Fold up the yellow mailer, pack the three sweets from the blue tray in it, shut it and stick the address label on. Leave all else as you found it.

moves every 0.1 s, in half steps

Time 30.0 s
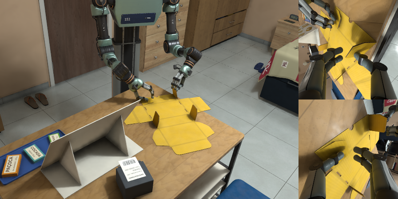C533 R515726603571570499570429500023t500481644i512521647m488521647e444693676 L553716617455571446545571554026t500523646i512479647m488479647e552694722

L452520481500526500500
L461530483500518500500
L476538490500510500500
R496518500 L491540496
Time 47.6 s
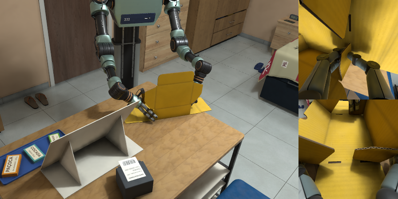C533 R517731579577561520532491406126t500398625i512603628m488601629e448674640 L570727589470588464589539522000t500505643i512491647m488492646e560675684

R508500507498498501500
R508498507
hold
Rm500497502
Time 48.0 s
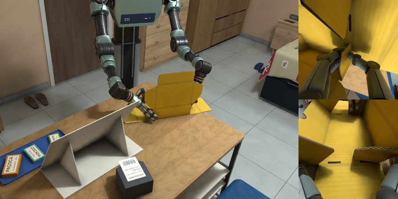C533 R517730579577561520532490406126t500398625i512603628m488601629e447675641 L570727589470588464589539522000t500505643i512491647m488492646e560675684

R509498504503496501500m500488508
R508496502m500487508
R509492500504496502500m500488508
R507492501m500491506
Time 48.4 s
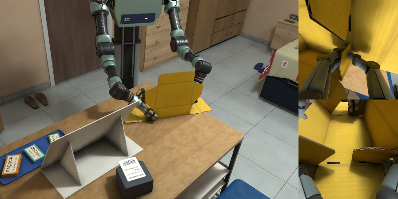C533 R518730579577561521532492406126t500398625i512602629m488590637e448673639 L570727589470588464589539522000t500505643i512491647m488492646e560675684

R507492501504496502500m500490507
R506492499t500504503i500497502m500497501
R506490499504498502500t500508506i500494505m500494502
R504490500504498502500t500513509i500491507m500492503
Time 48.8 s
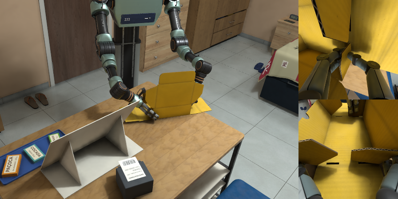C533 R518728578576561523534494406126t500400627i512599631m488585639e449671637 L570727589470588464589539522000t500505643i512491647m488492646e560675685

R503490498504498502500
R503490498504498502500t500511508i500492505m500492504
R504490500504498502500m500492504
R504492500m500492504
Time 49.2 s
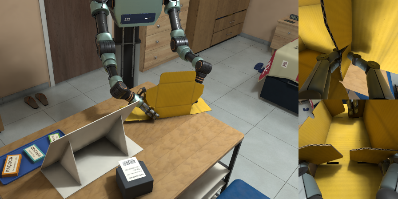C533 R518727578575561526535497406126t500406632i512594635m488582641e450669635 L570726589470588464589539522000t500506643i512491647m488492646e560675684

R504492500503498501500t500507505i500496502m500490504
R504490500t500508505m500490505
R504496500503500501500i500497502m500490505
R503504501t500509506i500496502m500489506
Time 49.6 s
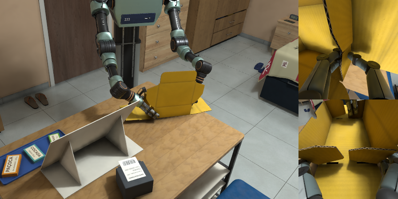C533 R518726577574561527535498406126t500408633i512590636m488580642e450667634 L570726589470588464589539522000t500506644i512491647m488492646e560675684

R504508502t500509506m500488506
R504510502t500509506i500496502m500487506
R506506503t500509506m500485506
Rt500510505i500497501
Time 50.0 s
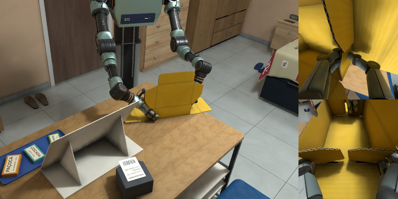C533 R518728577574561527535498406126t500410635i512587638m488579643e450666632 L570727589470588464589539522000t500506644i512491647m488492646e560675684

Rt500510506i500497501m500485506
hold
hold
Rm500485505
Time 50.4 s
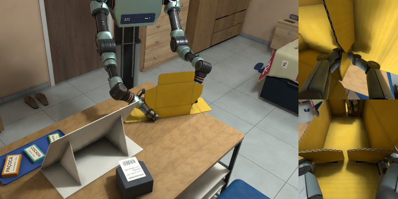C533 R518728577574561527535499406126t500411636i512585638m488577644e451666632 L570727589470588464589539522000t500506644i512492647m488492646e560675684

Li500517491m500516492
R506498503t500508504i500494503m500487505 L498512504t500497499i500508496m500508496
R505500504t500510505i500492504m500486505 L498506504t500501500i500499500m500500501
R502502503 L497502502t500502500i500498500m500499500
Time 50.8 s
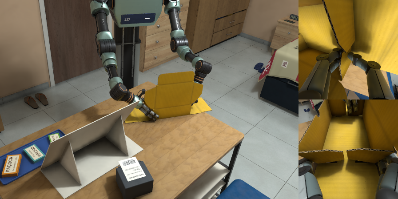C533 R518729577574561527535499406126t500411636i512581640m488576645e451665632 L570727589470589465589539522000t500507643i512490647m488491647e560675685

L497498502t500503500i500497500m500498500
R500498504 L497492502t500504500i500497499m500497499
R498500505 L499488503t500510501i500492500m500491500
Rt500508505i500495503 L501466506498502501500t500514501i500491500m500490500
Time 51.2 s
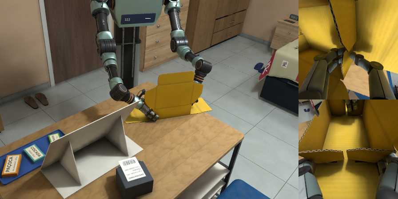C533 R518729576574561527535498406126t500411636i512581641m488576645e451665632 L569725589469589465589540522012t500514644i512485646m488486646e560675685

L507434512499504503500
Ri500493504m500488505 L518426520500496509500t500506501m500495500
R497502506 L533438525503480517500t500501501i500498500
L546462529506464522500
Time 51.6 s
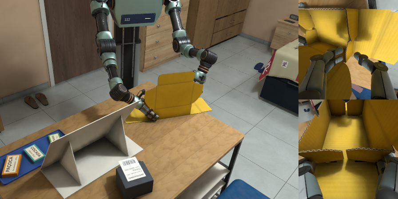C533 R518729576575561527535498406126t500410635i512580642m488575646e451665632 L575711593465586463583547530026t500523645i512479647m488479647e564675687

L555480529508452526500
Ri500492504m500489504 L563498531507444528500
L571510531506442527500
L573524532501450522500
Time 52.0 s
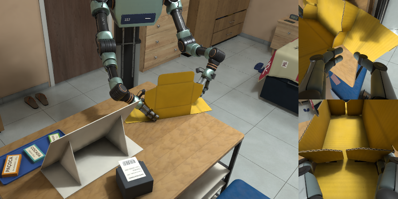C533 R518729576574561526535498406126t500409635i512580642m488575646e451665632 L589711599466581453554558561026t500522646i512479647m488479647e574678696

R498502508t500509505i500491504 L577540530498458517500
L578552529495464512500
L576558528492468507500
L554546522494478501500
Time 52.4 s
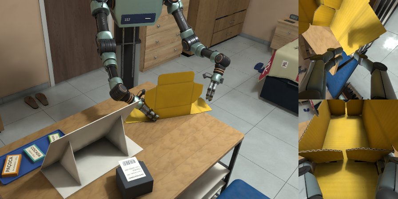C533 R518729576574561526535498406126t500409635i512580642m488575646e451665632 L604721604472577443533564570026t500522646i512479647m488479647e581679707

L522518511497492499500
Rm500490503
hold
hold
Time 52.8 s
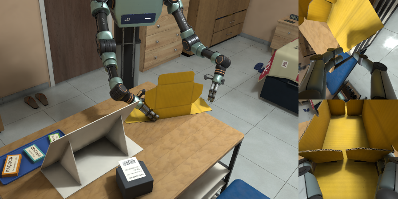C533 R518729576574561526535498406126t500409635i512579642m488574646e451665632 L607724605474577441531564570026t500522646i512479647m488479647e582680709

hold
hold
L495496503
Ri500491504m500492503 L495494503
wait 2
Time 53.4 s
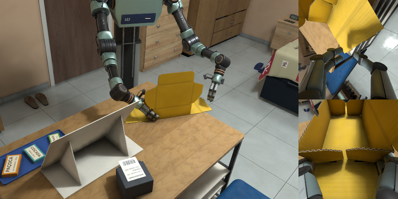C533 R518729576575561527535498406126t500409635i512579642m488575646e451665632 L607723606474577441531564570026t500522646i512479647m488479647e582680709

L498502501
L496524505500498500500
L490544506
L476538502500498500500
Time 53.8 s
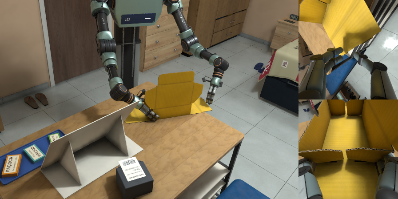C533 R518729576574561526535498406126t500409635i512579642m488575646e451665632 L605730606475577441530564571026t500522646i512479647m488479647e580681710

L464518493
L459500489
L465486490498500501500
L475468493497500502500
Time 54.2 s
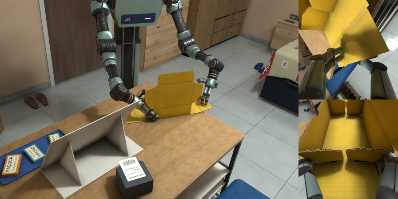C533 R518729576574561527535498406126t500409635i512579642m488575646e451665632 L598729604475576440529565570026t500522646i512479647m488479647e576684710

L486456496496500500500
Rm500493503 L490448499494500501500
L488444500493500504500
L482440496493504504500
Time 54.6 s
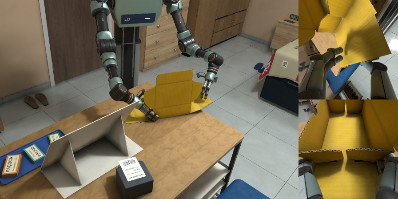C533 R518729576575561527535498406126t500409635i512579642m488575646e451665632 L595718603473573437529568567026t500523646i512479647m488479647e576684712

L475442493493508504500
L469442490495512503500t500499499
L464446488498516501500
L455452486500520500500t500498499
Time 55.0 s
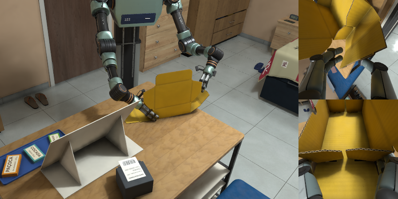C533 R518729576575561526535498406126t500409635i512579642m488575646e450665632 L588706601466571438534571562027t500523645i512479647m488479647e576683709

Ri500490504m500494502 L452460484500522500500
L446466482500522500500t500498500
L444470481500520500500
L442476482500522500500
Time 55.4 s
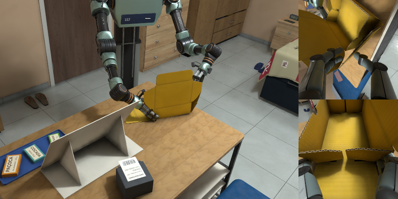C533 R518729576574561527535498406126t500409635i512578642m488575646e451665632 L576699597457571444544571556026t500522645i512479647m488479647e572681701

L439482482501524502500
L438492480501522502500
L441500481500518500500
L444508481500518500500
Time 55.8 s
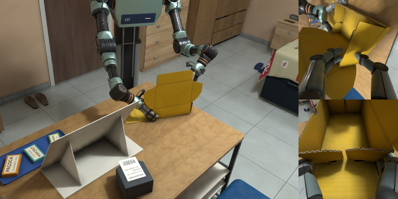C533 R517729576574561527535498406126t500409635i512578642m488575646e451664631 L565698594450571451551570549030t500525646i512479647m488476647e565679693

L447514484498518501500t500495499m500503499
L465512490t500497500
Rt500515509i500486506m500489503 Lt500498500
L498502501501500502500t500499500
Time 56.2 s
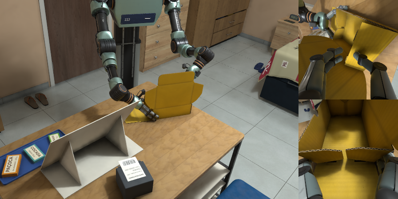C533 R517729576574561527535498406126t500409635i512578643m488574646e451664631 L558700591446571455555570545025t500521645i512479647m488479646e561678690

hold
hold
L530484513500504500500t500505500i500496500m500496500
L561472527497512499500t500512500i500490500m500491500
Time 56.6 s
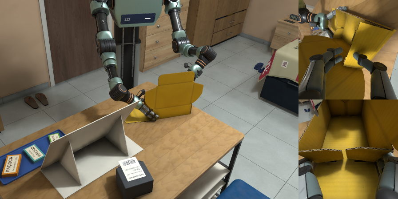C533 R517729576574561527535499406126t500409635i512578643m488574646e451664631 L560699592445571456555570544025t500521645i512479647m488479646e563677689

L583476533495518496500t500514500i500491500m500491500
L590488537494524494500t500509500
L594496536492528491500t500502500
L593506535489530488500
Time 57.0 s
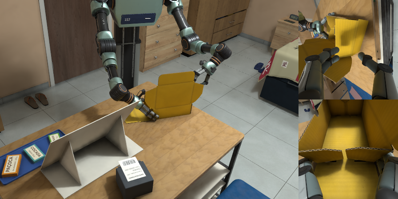C533 R518729576574561527535499406126t500408635i512578643m488573646e451664631 L582697600441572464567569528046t500533645i512470647m488470646e578671691

L591520536490526487500
L589534535493520488500
L572550530499510489500
L557564523503502489500
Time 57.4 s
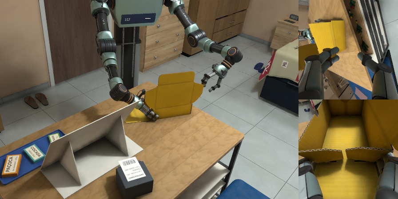C533 R518729576574561527535499406126t500408635i512578643m488573646e451664631 L599706607442575468575564517045t500532645i512470647m488470646e588665691

L519568510505498484500
L482558496504498479500
L455526486502498483500
L446490482499496487500
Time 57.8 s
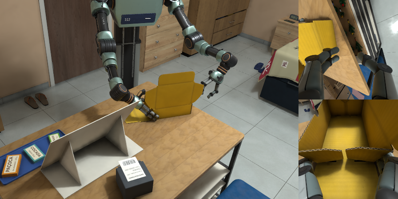C533 R518729576574561527535499406126t500408635i512578643m488573646e451664631 L596715605452582469582554519045t500532645i512470647m488470646e583669692

L445472483500498491500
L445468483
L445470480
L444476481
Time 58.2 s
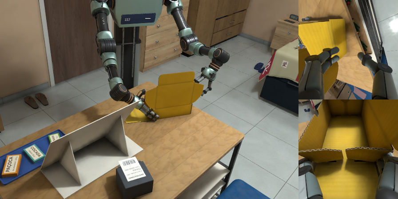C533 R518729576574561527535499406126t500408635i512578643m488573646e451664631 L584709601455584469583552520045t500532645i512470647m488470646e576673691

L441482481
L441492481
L441506481
L446518482
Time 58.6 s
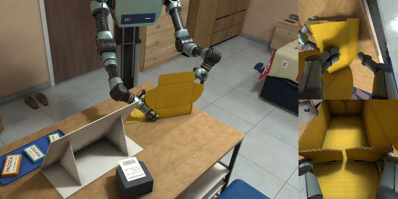C533 R518729576574561527535499406126t500408635i512578643m488573646e451664631 L571709597455584469583552520044t500532645i512472646m488470646e568674688

L455532486
L465546490i500496501
L475552500
L486548508i500494502
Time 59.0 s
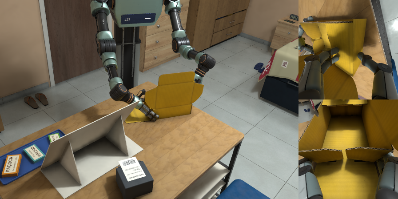C533 R518729576574561527535499406126t500408635i512578643m488573646e451664631 L565718596454583469583553519046t500532645i512468646m488470646e562676687

L493530508
L498514505
Lt500498500i500503500m500502500
Lt500494499i500506499m500504499
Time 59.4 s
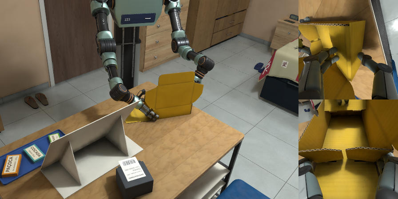C533 R518729576574561527535499406126t500408635i512578643m488574646e451664631 L565720596454583469583553519047t500532645i512466647m488470646e562677688

hold
L499504503502498495500i500506499
L499508503505498488500
L501512502506498483500m500503500
